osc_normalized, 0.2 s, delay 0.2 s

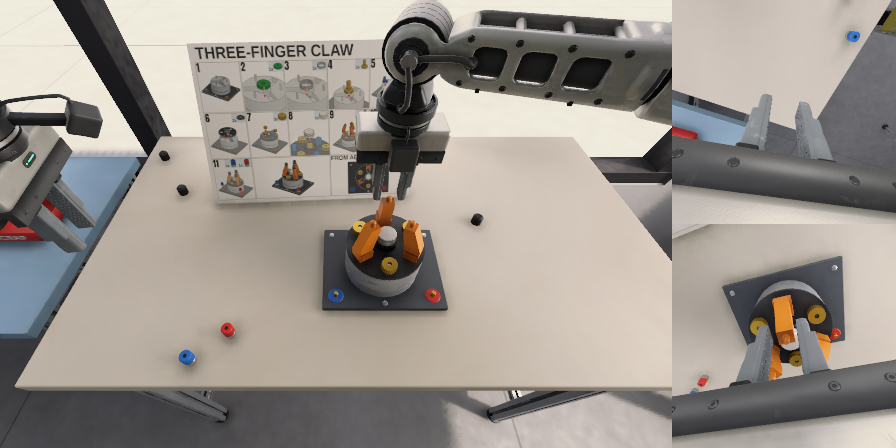R 446 -82 158, 1 0 -100, -1 -100 0, 26. L 338 313 199, 0 0 -100, -99 -16 0, 26. Base. Head 0 52. Camera 115 0 493, 62 0 -78, 0 -100 0

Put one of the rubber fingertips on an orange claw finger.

[0.073, -0.232, 0.015, 0.000, -0.002, -0.076, 0.52, 0.000, 0.000, 0.000, 0.000, 0.000, 0.000, 0.52, 0.000, 0.000, 0.000, 0.000, 0.000]
